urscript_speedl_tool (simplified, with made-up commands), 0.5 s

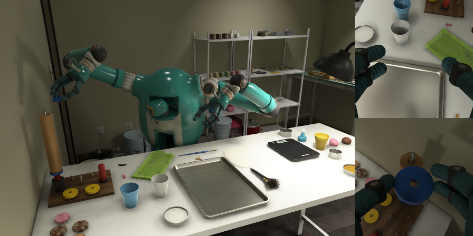R -461 247 1010, -55 60 -59, -81 -18 57, 43, tips 0 -31 145, 12 27 146, -12 30 147. L 90 386 1064, -71 61 -36, -44 1 90, 65, tips 0 42 145, 12 -40 146, -12 -40 146. Base. Camera 652, -1 33 94, 100 3 0

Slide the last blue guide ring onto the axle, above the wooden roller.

right: speedl(in_tool([0.113, 0.018, 0.135, 0.00, 0.00, 0.00]), a=5)
right: rq_move(204)
right: set_thumb([0.000, -0.001, -0.002])
right: set_index([0.000, 0.001, -0.001])
right: set_middle([0.000, 0.005, 0.000])
left: speedl(in_tool([0.000, 0.000, 0.000, 0.00, 0.00, 0.00]), a=5)
left: rq_move(122)
left: set_thumb([0.000, 0.000, 0.000])
left: set_index([0.000, 0.000, 0.000])
left: set_middle([0.000, 0.000, 0.000])
set_base([0.000, 0.000, 0.000])
